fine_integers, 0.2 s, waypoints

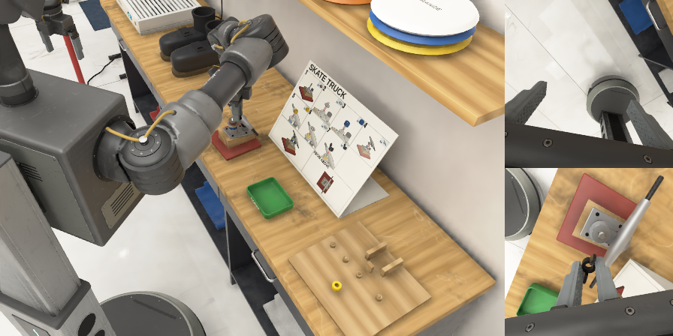R 607 -174 148, 0 0 -100, 100 9 0, 18. L 509 376 305, 0 0 -100, 0 -100 0, 110. Base. Camera -386 -660 1024, 64 28 -71, 40 -92 -1
60710,-17409,14809,21204,23163,-53,1779,50948,37590,30486,31408,-2,-9,11000,0,0,0

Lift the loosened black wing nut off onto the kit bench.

59114,-19384,14293,23181,21192,-47,853,50946,37600,30484,31414,-2,-4,11000,-4,0,-5
